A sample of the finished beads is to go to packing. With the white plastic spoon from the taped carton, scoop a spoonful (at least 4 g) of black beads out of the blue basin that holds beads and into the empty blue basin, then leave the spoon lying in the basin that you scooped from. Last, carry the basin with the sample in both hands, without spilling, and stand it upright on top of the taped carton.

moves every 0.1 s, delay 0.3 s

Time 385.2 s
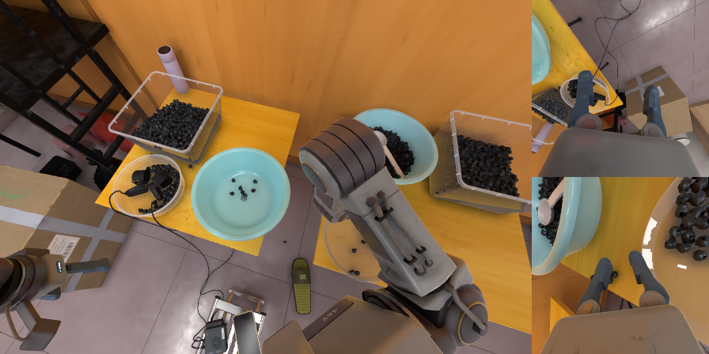C566 R575654302555574539517536408024e523557282 L414602244500600500415500448072e425537189 E468566

R503512502
R504507506
R505503508
R506501510
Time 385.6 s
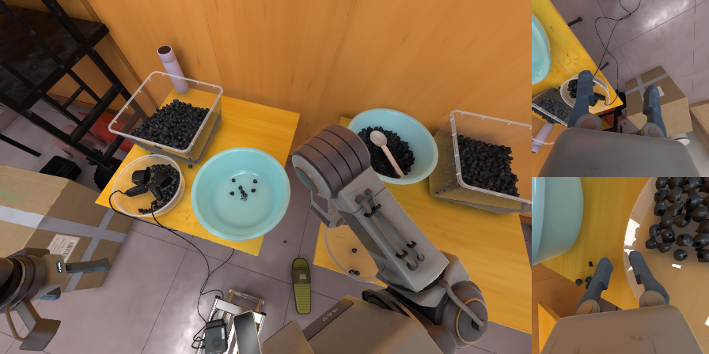C566 R575659300556575536515533407024e522563284 L414602244500600500415500448072e425537189 E468566

R507500511
R507500511
R507500512
R508500512
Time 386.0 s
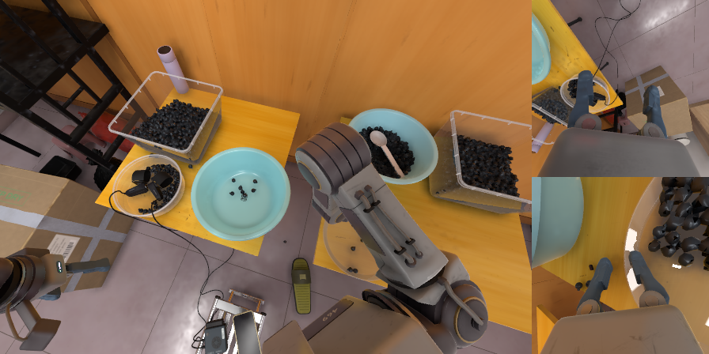C566 R577660302556575536515533407024e524563286 L414602244500600500415500448072e425537189 E468566

R508500512
R508500512
R507500512
R508500512
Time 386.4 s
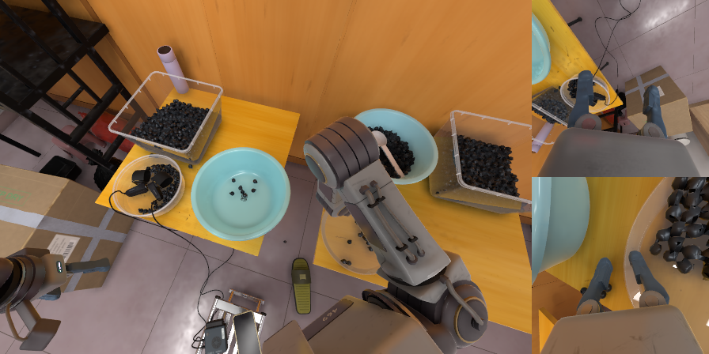C566 R580660306556575536515533407024e527563288 L414602244500600500415500448072e425537189 E468566

R508500512
R508500511
R507500510
R505500508
